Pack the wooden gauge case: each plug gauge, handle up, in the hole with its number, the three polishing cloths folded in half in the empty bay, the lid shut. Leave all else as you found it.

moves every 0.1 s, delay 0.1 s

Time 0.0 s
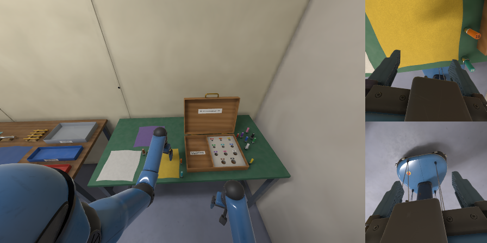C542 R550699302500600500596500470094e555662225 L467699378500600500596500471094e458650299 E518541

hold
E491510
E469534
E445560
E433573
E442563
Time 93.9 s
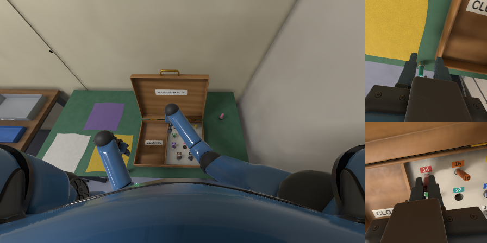C562 R485702355500598520600500500011e530645277 L415695300500600500600500501035e452654231 E500560

R500505500
R500505500
R500504500
R500505500
R500505500
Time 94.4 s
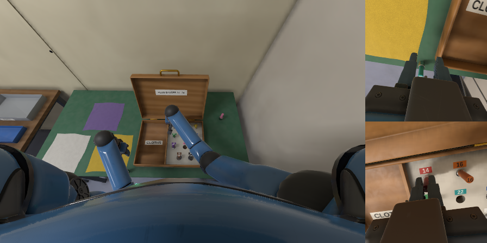C562 R485705355500598520600500500011e530645277 L415695300500600500600500501035e452654231 E500560

R500504500
R500504500
R500505500
R500505500
hold
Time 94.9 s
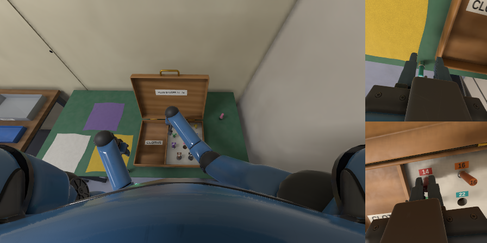C562 R485708355500598520600500500011e530644278 L415695300500600500600500501035e452654231 E500560

R500500500
hold
hold
hold
hold
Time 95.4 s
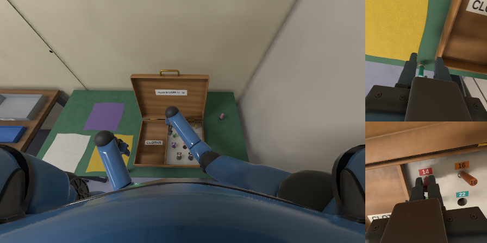C562 R485708355500598520600500500011e530645278 L415695300500600500600500501035e452654231 E500560

hold
R500500500500500500520
hold
hold
hold
hold
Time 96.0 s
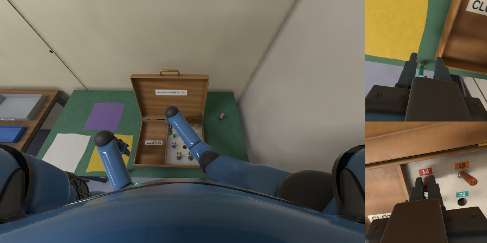C562 R485708355500598520600500500026e530645278 L415695300500600500600500501035e452654231 E500560

hold
hold
hold
R500493500
R501484500
R503476499
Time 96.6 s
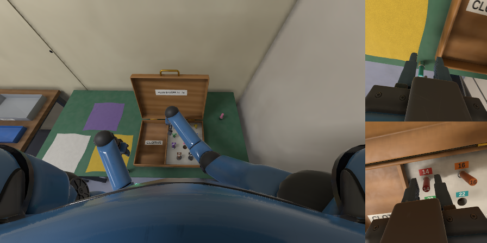C562 R485704355500598520600500501031e530645277 L415695300500600500600500501035e452654231 E500560

R507471499
R521476499498500500500
R536486500496500500500
R544494500496500500500
R546498499496500499500
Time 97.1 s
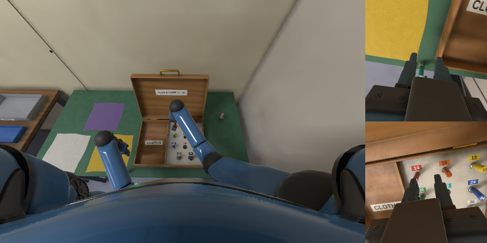C562 R499694355499599516600501501031e536647276 L415695300501600500600499501035e452654231 E500560

R547500499496500499500
R546501499497500500500
R546500499497500500500
R546500499496500499500
R546500499496500499500
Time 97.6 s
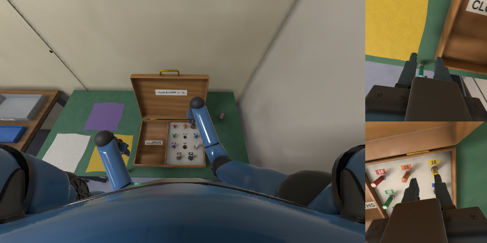C562 R522694355499599510600500501031e545649273 L415695300501600500600499501035e452654231 E500560

R546500499496500500503
R546500499496500500500
R546500500497500499500
R546500501497500499500
R545500504497500500500
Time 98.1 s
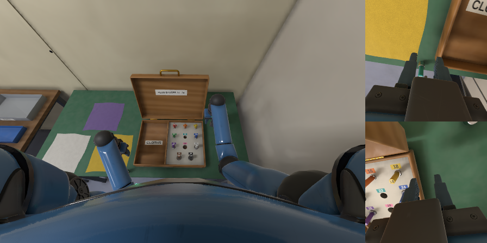C562 R550694355500600503600500501034e553649275 L415695300500600500600500501035e452654231 E500560

R539500515497500500500
R533500528
R527500537
R523502539
R519506535
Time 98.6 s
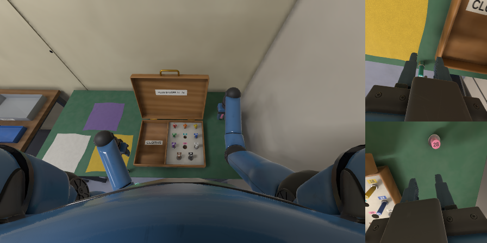C562 R568695370499600499600501501034e559641291 L415695300500600500600500501035e452654231 E500560

R514510527
R507513514
R502513504
R500508500
R499502500
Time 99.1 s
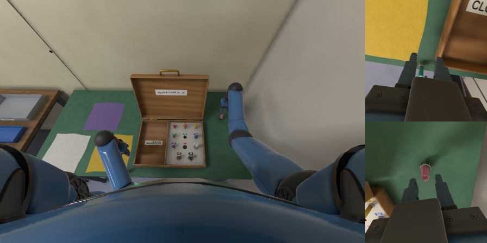C562 R572701378500600499600500501034e561635299 L415695300500600500600500501035e452654231 E500560

hold
hold
R500503500
R499507500500501500500
R499509500
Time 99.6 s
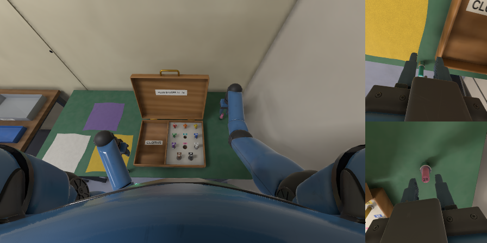C562 R571703378500600500600500501034e561635299 L415695300500600500600500501035e452654231 E500560

R499511500
R499512500
R500512500
R500512500
R500512500
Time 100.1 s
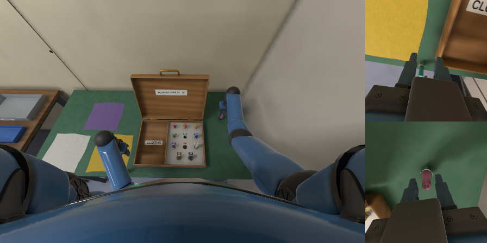C562 R571709378500600500600500500034e561634300 L415695300500600500600500501035e452654231 E500560

R500510500
R500507499
R500503500
R500501500
hold
